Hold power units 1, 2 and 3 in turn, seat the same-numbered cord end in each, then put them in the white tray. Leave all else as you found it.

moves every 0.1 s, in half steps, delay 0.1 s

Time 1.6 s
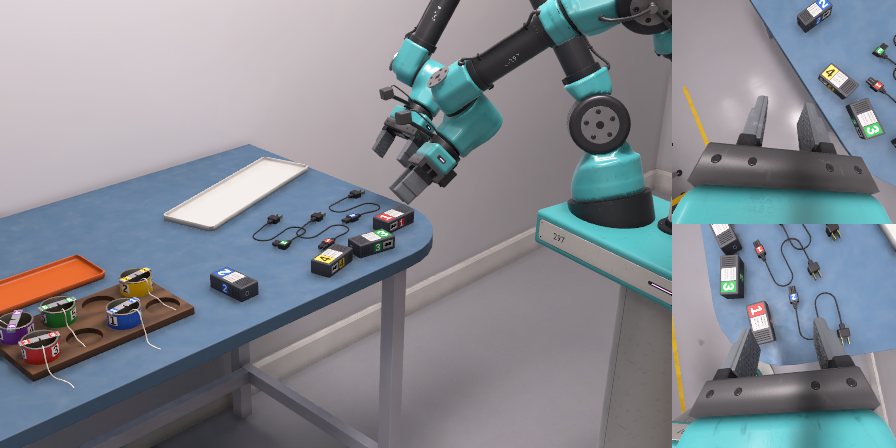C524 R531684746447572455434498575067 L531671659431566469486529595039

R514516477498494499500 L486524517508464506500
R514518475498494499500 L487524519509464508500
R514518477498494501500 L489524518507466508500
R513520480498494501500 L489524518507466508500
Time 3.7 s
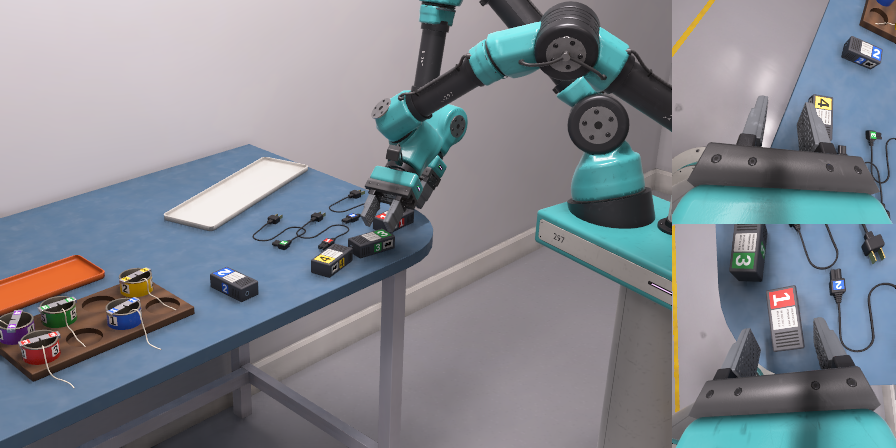C524 R538704733452571448427500568067 L522690672458559431415501552039

R494528493
R496524495
R497518497
R497514497
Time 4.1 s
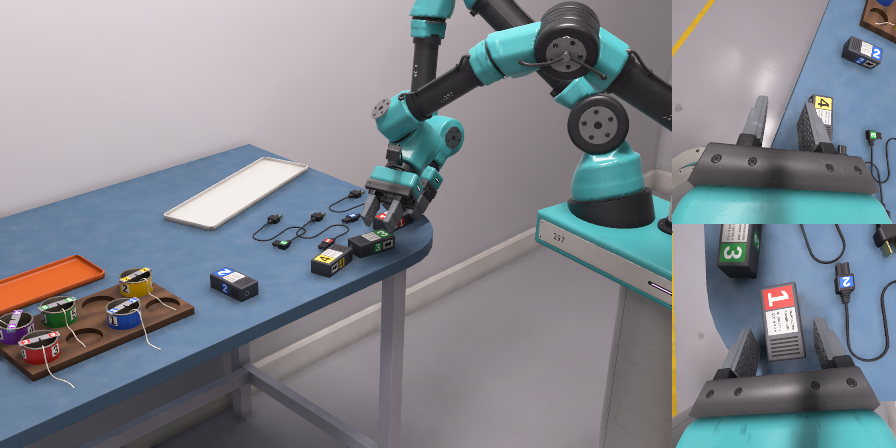C524 R536711732452571448427500568067 L522690672458559431415501552039

hold
R500502500
R500500500500500500460
R500500500499500498460
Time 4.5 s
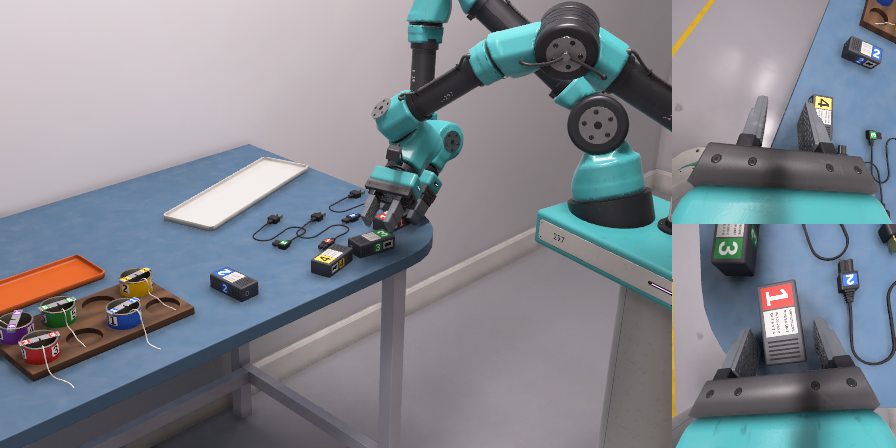C524 R536713732452570448427500568067 L522690672458559431415501552039

R500500500499500498460
R500500500500500500460
R500500500500500500460
R500500500500500500490
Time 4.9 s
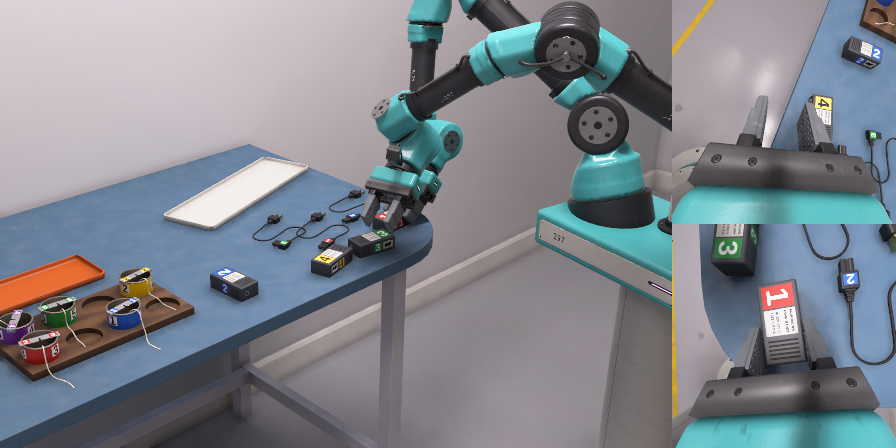C524 R536713732452571448427500568045 L522690672458559431415501552039

R500500500500500500490
R500500500500500500490
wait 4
R500486500
R500468500
R495442504
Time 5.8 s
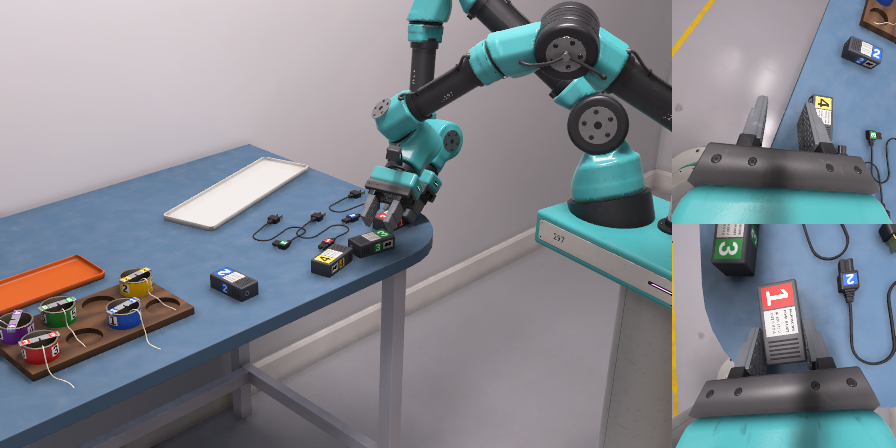C524 R536712732452571448427500568045 L522690672458559431415501552039

R489426505500498500500
R484430509501496498500
R480446510501496496500
R481460512500496494500
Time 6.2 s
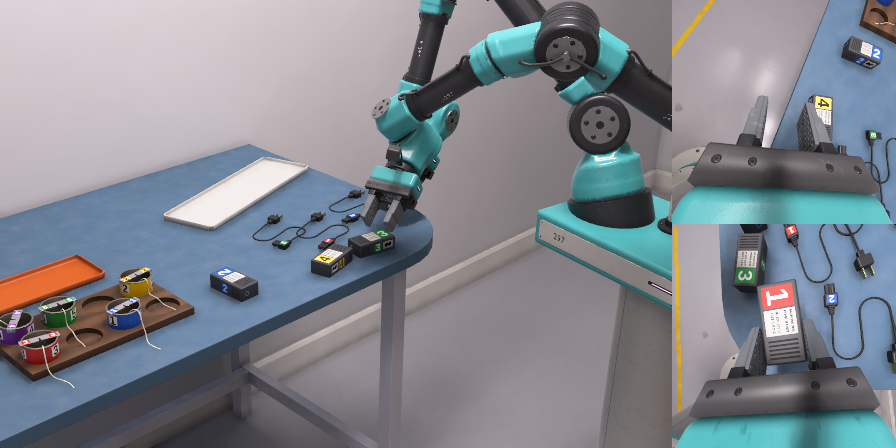C524 R534698733453571448426501567045 L522690672458559431415501552039

R481468512500496494500
R482474510502494493500
R482476510502494493500
R483476511502494491500
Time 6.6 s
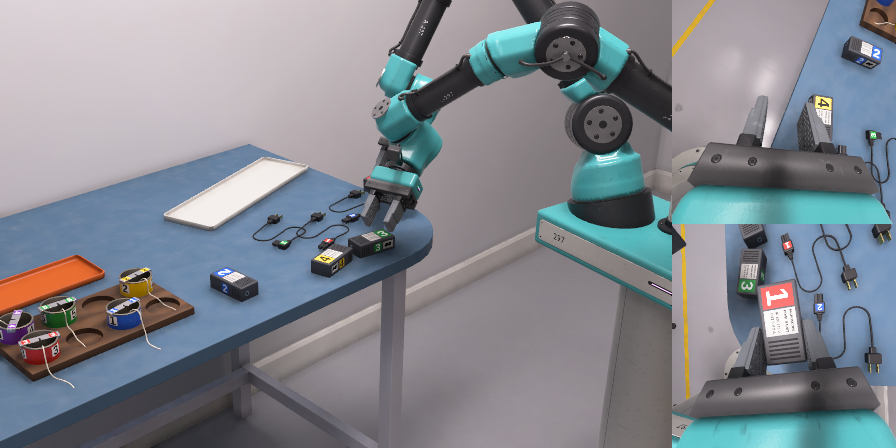C524 R530690736459574447423504564045 L522690672458559431415501552039

R481476512501494489500
R481476512503492489500
R477474515504490486500
R474470518507488481500
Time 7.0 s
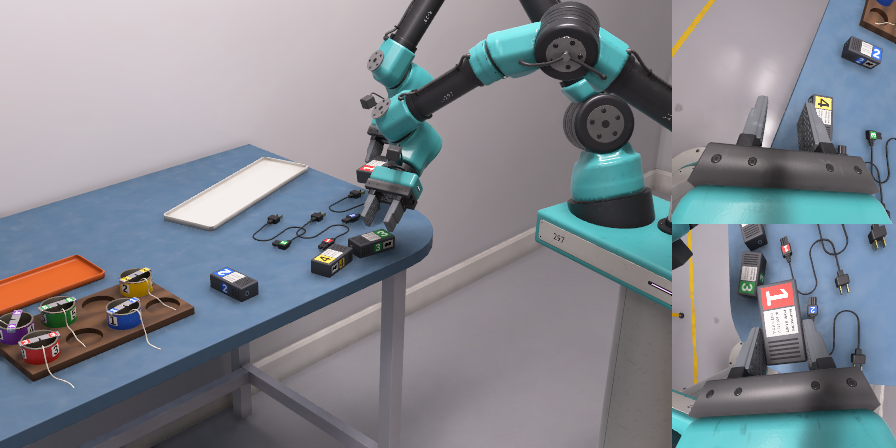C524 R525685739467577446421509560045 L522690672458559431415501552039

R471470521510484476500
R469470524513484473500
R469472524515484473500
R471474523517484474500
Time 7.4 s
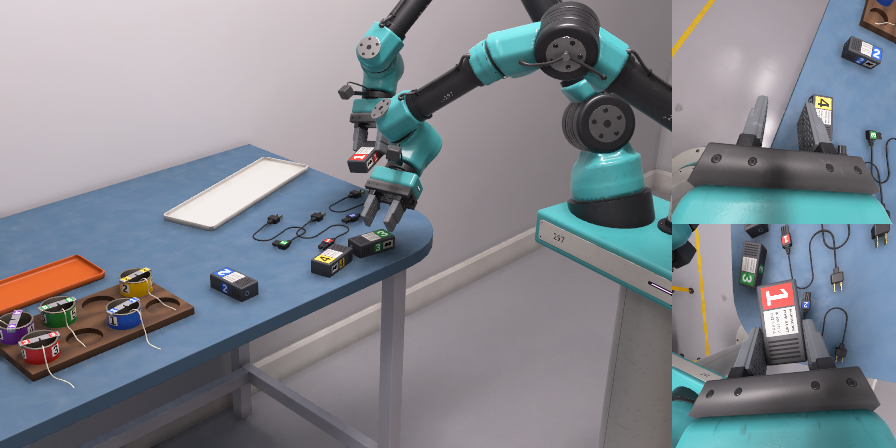C524 R519678743487585449417519552045 L522690672458559431415501552039

R471478523519486472500 L499500502
R473480522521488473500 L491496513
R473480522524488474500 L479494529
R473480522524490474500 L467494549
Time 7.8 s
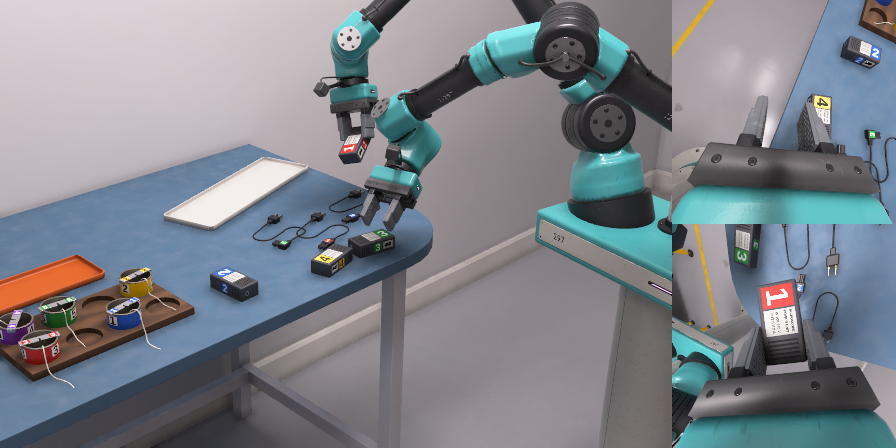C524 R512673749511592462417529547045 L522690673458559431415500552039

R475484522524492474500 L457496565
R475484522526492476500 L453498572
R475484522529494477500 L453502572
R475484522531496478500 L453512572
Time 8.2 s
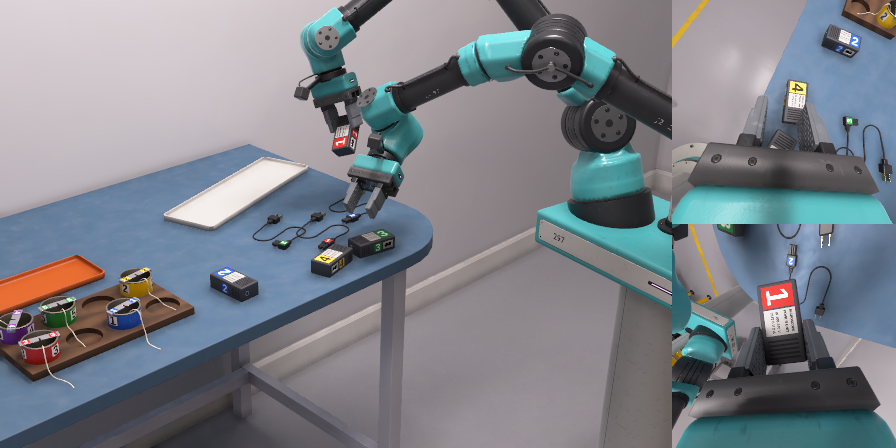C524 R507668754530594482420535549045 L513689686459559431414501552039

R475486522529496479500 L454522570
R475486522530496481500 L460538562
R475488522532498482500 L465552552
R475488522533500484500 L480550531
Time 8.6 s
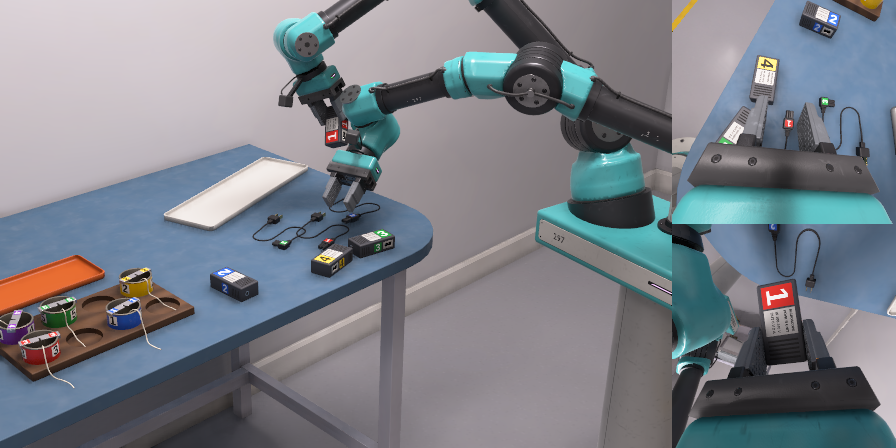C524 R501665759545589505424535555045 L503694702459560431414501552039

R475492520533500484500 L491542513
R482496516526498488500 L497520503
R486502510519498492500
R493502506
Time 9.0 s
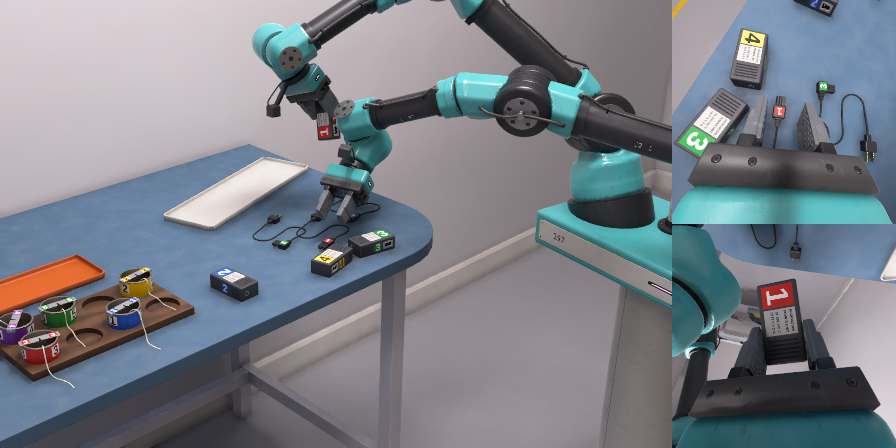C524 R496663763553581523428530562045 L500702706459559431414501552039

hold
hold
hold
L498520492
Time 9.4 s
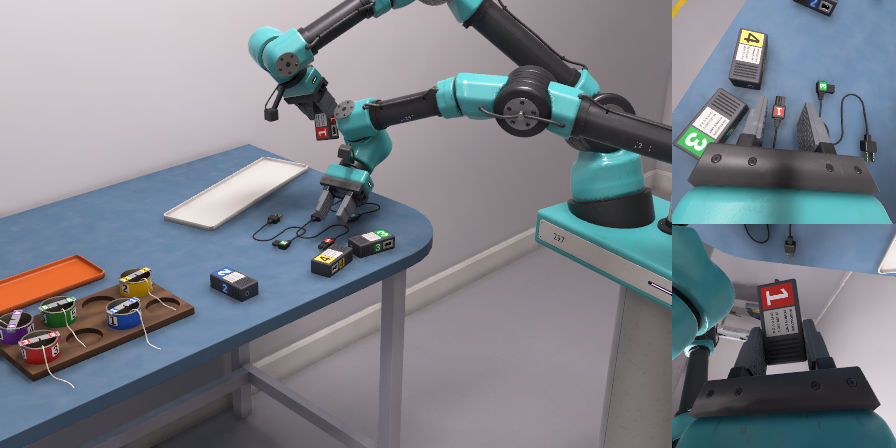C524 R495663764555579528428528564045 L500702706458559431415501552039

L496540487499502502500
L495546485
L495538489
L493528492
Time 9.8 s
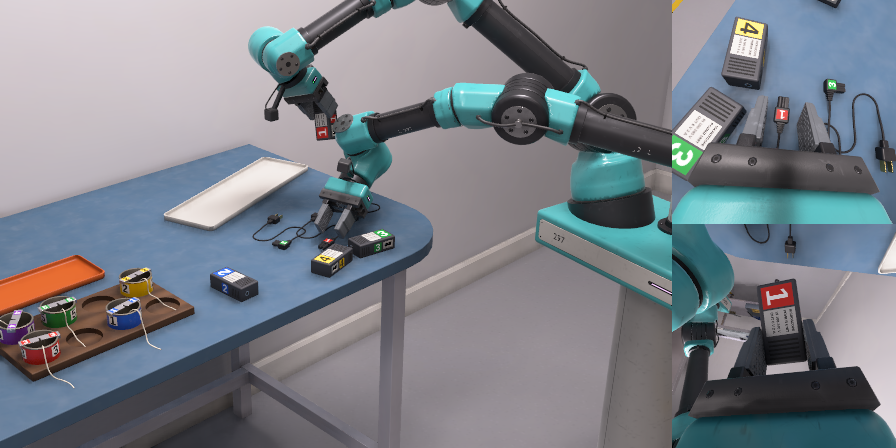C524 R495663764555579528428528564045 L499710703457558431415500553039

L497516497
L499506498
hold
L500500500500500500461
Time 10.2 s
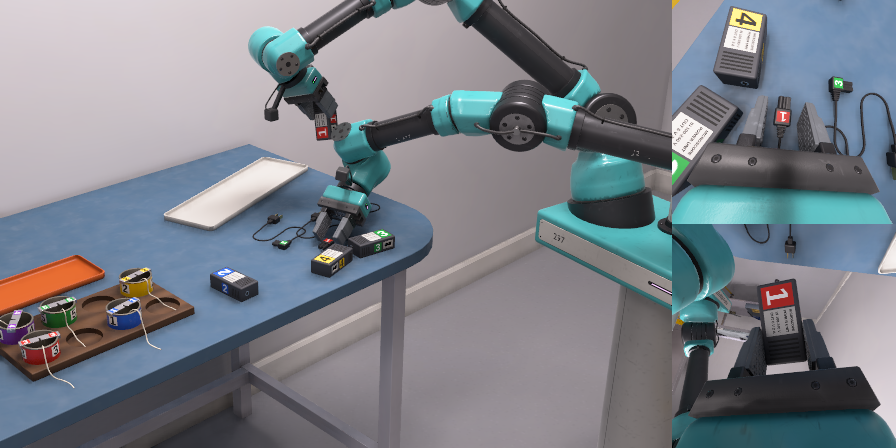C524 R495663764555579528428528564045 L498713702457558431415500553039

L500500500
hold
hold
hold
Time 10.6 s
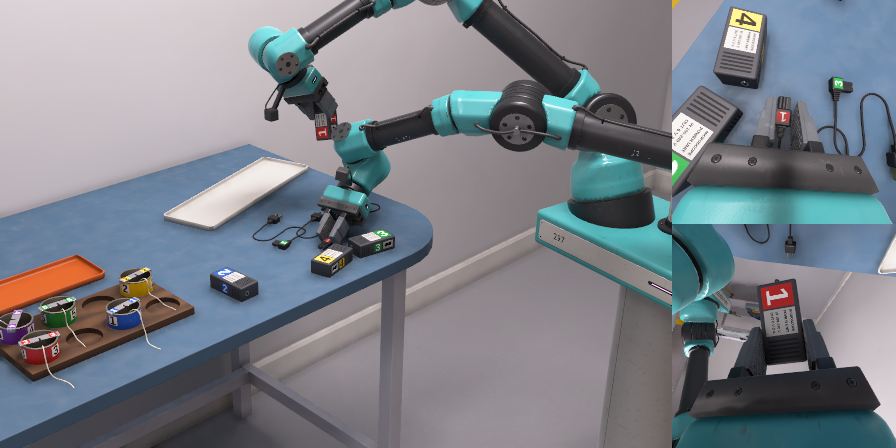C524 R495663764555579528428528564045 L498713702457558431415500553020

hold
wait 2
R499502496 L500484500
R497504488 L500466500
R496506480 L503440497493506498500
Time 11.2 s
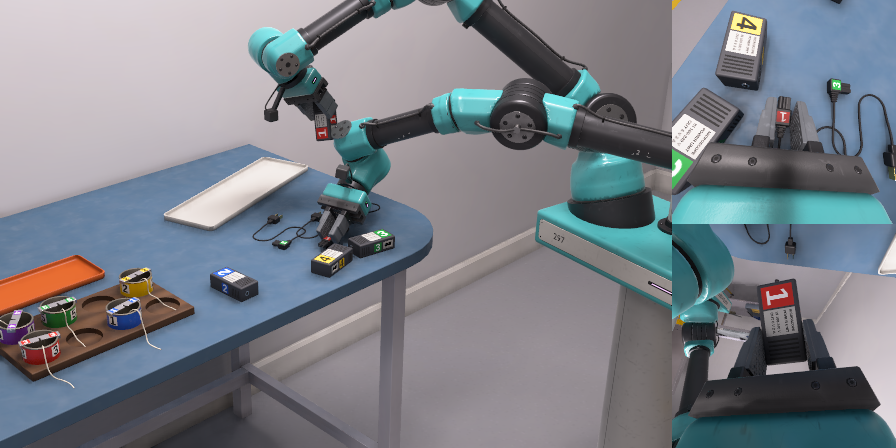C524 R495664763555579527428528564045 L498711702457558431415500553020

R495506476 L505422494484512494500
R496508472 L507426494477516494500
R495510470 L508446493473520493500
R494508473 L510462491471522492500
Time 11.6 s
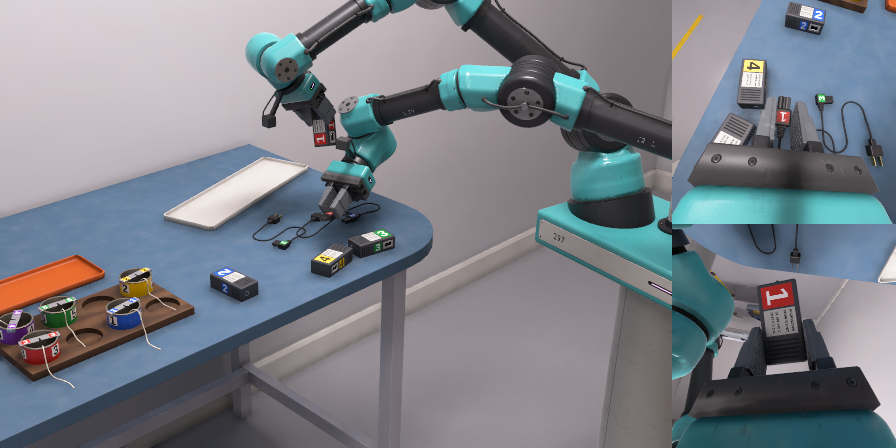C524 R494665758555579528428528564045 L499696701452551429421510561020

R494508473 L510468491471522492500
R496508472 L508472493471522492500
R496510472 L508476493471522492500
R496510472 L508480493471520492500
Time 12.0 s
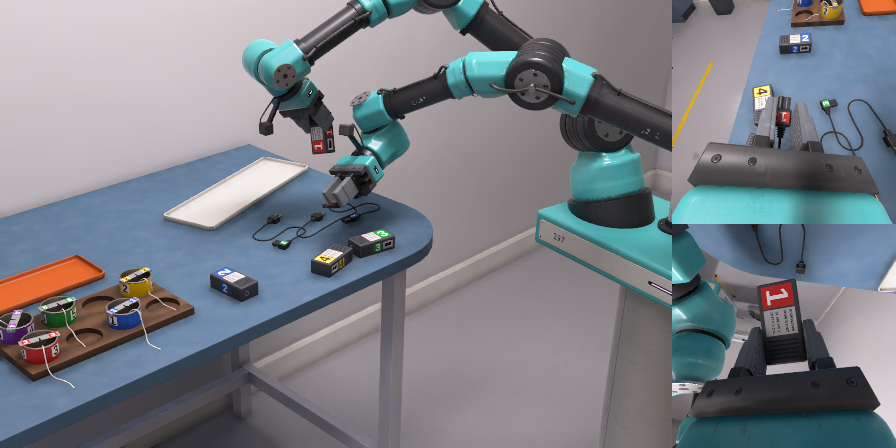C524 R493667752555579528428528564045 L501689699442538428434530569020

R496508472 L508482491471520492500
R496506474 L508484493471522492500
R496508472 L507486494471522492500
R496508472 L507486496471520492500
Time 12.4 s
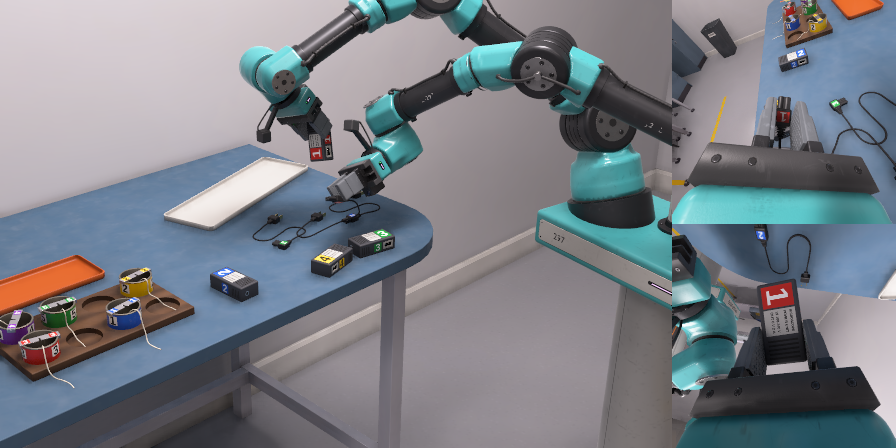C524 R492669746555579527428528564045 L503686698433527430446547570020

R496508472 L509488495471522492500
R496508472 L509488495471522494500
R495508470 L507492496471522492500
R496508472 L507492496471522492500
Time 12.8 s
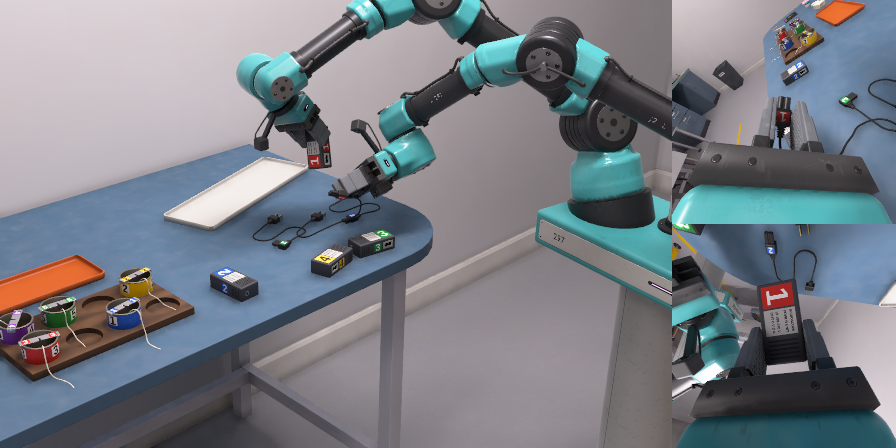C524 R491671739555579527428528564045 L505683697422515439463567564020

R498508473 L507490496471522492500
R498508473 L507494496471520492500
R498508471 L508496498471522492500
R498506471 L508496498473522493500
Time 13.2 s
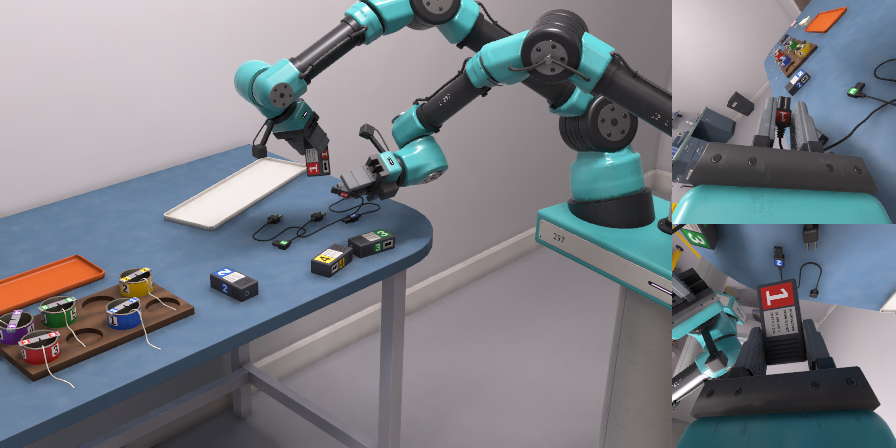C524 R491673733555579527428528564045 L506681696414508450478583551020

R498506471 L507496496472522491500
R498506471 L505496496471522492500
R500506471 L506496498471522494500
R500506471 L508498498471522492500
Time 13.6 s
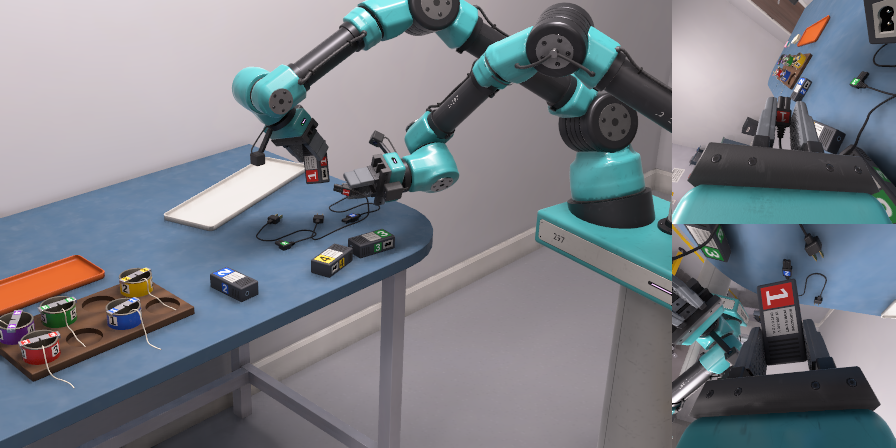C524 R490675727555579527428528564045 L508680695406504465491593535020

R500506471 L506500498471522492500
R502506470 L506500500471522492500
R502506472501500498500 L506500500471522492500
R502504472 L504502501471522492500
